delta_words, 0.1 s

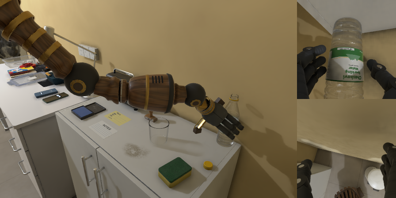R -21 109 -126, 53 83 -18, -45 9 -89, 126, tips 0 -75 145, 23 74 147, 0 74 147, -23 74 147. L 300 417 607, 68 68 27, -37 0 93, 77, tips 0 48 145, 23 -45 146, 0 -47 147, -23 -46 147. Camera 503, 0 45 89, 100 0 0

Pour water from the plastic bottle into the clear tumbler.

R down 1 near 1 tipaway 0 L right 3 near 1 tipaway 0 open 3t500502499i500498500m500499500r500498500
